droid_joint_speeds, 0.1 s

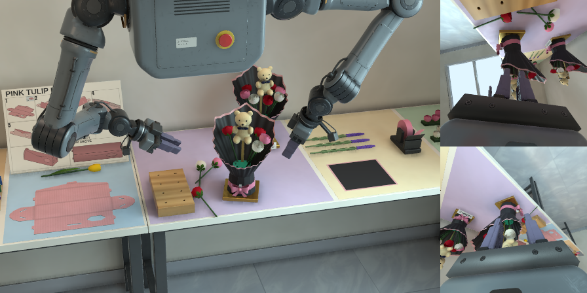R joints 17 90 -124 134 37 -21 11, 68 -309 250, 32 27 -91, -80 58 -11, 46. L joints -19 24 -20 105 -60 -14 -27, 226 19 211, 3 -85 -53, 93 -18 33, 18. Torso joints 658. Base. Camera -1516 314 1227, 84 -21 -50, -24 -97 1

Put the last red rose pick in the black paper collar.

[0.00, 0.02, 0.00, 0.00, -0.01, 0.01, 0.00, 0.51, 0.00, -0.01, -0.01, 0.00, 0.01, -0.01, 0.00, 0.81, 0.000, 0.016, -0.137, 0.46]
